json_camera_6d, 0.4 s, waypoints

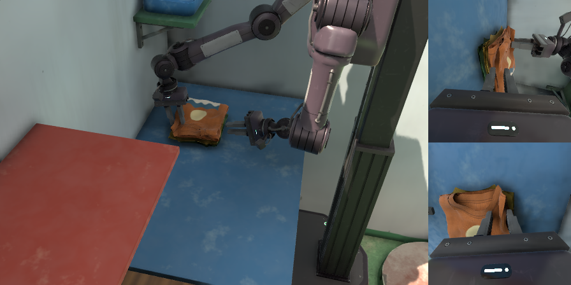R -130 -77 1535, 19 82 54, -96 4 27, 28. L 56 -50 1502, -87 -3 49, -25 -84 -48, 17. Base. Camera 987, 2 -77 -64
{"right": {"position": [-0.130, -0.077, 1.535], "rotation": [-0.199, 0.567, -0.800, -0.962, 0.043, 0.269], "gripper": 0.028}, "left": {"position": [0.056, -0.050, 1.502], "rotation": [-0.427, 0.540, -0.725, -0.248, -0.841, -0.481], "gripper": 0.017}, "base": [0.000, 0.000, 0.000]}

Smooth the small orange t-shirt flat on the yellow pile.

{"right": {"position": [-0.130, -0.088, 1.527], "rotation": [-0.199, 0.566, -0.800, -0.962, 0.043, 0.270], "gripper": 0.028}, "left": {"position": [0.057, -0.050, 1.502], "rotation": [-0.428, 0.540, -0.725, -0.247, -0.841, -0.481], "gripper": 0.017}, "base": [0.000, 0.000, 0.000]}
